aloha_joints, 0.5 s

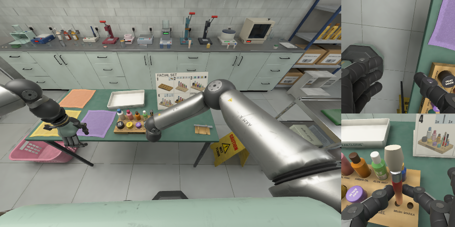R joints 87 -7 -126 89 -46 -58 -101, 599 114 127, 81 16 -56, 20 -98 0, 8, tips 0 -13 144, 23 80 145, 0 12 146, -23 80 145. L joints 103 78 -109 110 -83 0 -58, 427 452 203, 0 -1 -100, 100 1 0, 48, tips 0 34 145, 23 -32 146, 0 -32 147, -23 -32 147. Torso joints 843. Base. Camera 132 2 746, 64 -2 -77, -2 -100 0
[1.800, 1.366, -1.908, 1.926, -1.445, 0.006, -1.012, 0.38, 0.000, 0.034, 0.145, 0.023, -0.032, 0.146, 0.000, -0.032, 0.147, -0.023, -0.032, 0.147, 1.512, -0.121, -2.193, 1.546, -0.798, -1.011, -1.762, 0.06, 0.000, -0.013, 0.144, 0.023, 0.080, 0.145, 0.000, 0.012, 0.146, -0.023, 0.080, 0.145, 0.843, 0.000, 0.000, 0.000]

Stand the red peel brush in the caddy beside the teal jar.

[1.799, 1.367, -1.909, 1.926, -1.444, 0.005, -1.013, 0.38, 0.000, 0.034, 0.145, 0.023, -0.032, 0.146, 0.000, -0.032, 0.147, -0.023, -0.032, 0.147, 1.474, -0.128, -2.196, 1.501, -0.745, -1.016, -1.824, 0.00, 0.000, -0.004, 0.141, 0.023, 0.080, 0.145, 0.000, -0.003, 0.140, -0.023, 0.080, 0.145, 0.844, 0.000, 0.000, 0.000]
